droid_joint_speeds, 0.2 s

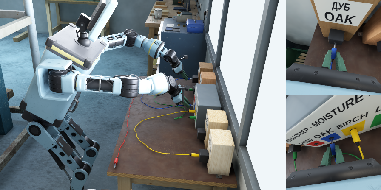R joints 117 1 -106 60 -117 44 83, 710 64 57, 62 27 -74, 0 -94 -34, 14. L joints 126 52 -119 71 -103 37 28, 708 471 58, 61 10 -78, 0 -99 -13, 14. Torso joints 390. Base. Camera 598 -1494 879, -9 89 -45, 99 11 2

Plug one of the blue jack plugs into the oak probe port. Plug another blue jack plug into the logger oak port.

[-0.03, -0.06, 0.03, -0.19, 0.10, -0.04, -0.17, 1.00, -0.06, -0.10, 0.03, -0.17, 0.09, -0.02, -0.08, 1.00, 0.000, 0.000, 0.000, 0.00]
